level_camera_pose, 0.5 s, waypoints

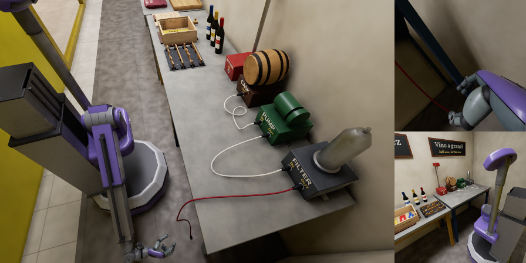R -148 1246 104, 64 31 71, 74 0 -67, 49, tips 15 16 122, 24 80 123, 7 80 123, -9 31 78, -18 32 70. Base. Camera 1522, 1 80 59, 100 -1 0
R463811276564531571574500433049t500500500i500500500m500500500r500500500l500500500 B500500500

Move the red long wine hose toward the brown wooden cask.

R472814282560530575578498438036t500507500i500492500m500492500r500500499
